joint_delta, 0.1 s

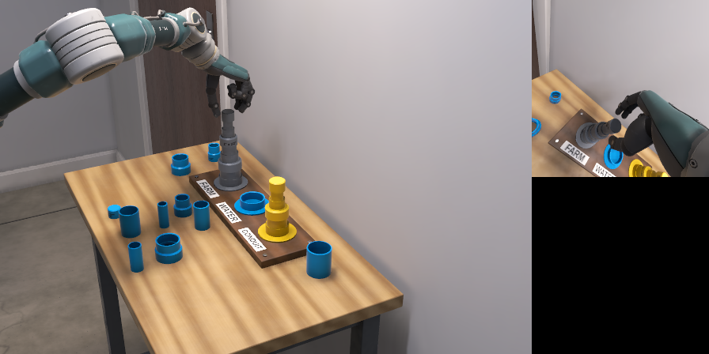R joints -51 144 46 84 95 -51 49, 670 -199 209, -1 -1 -100, 100 -8 -1, 42, tips 14 18 124, 24 75 125, 6 75 125, -10 41 62, -22 40 55. Torso joints 576. Base. Camera -140 -1386 796, 54 70 -47, 79 -61 -1

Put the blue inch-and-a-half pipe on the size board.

R519467501493518484452521t501488500i500513500m500512500r500500502l501499503 B500500500
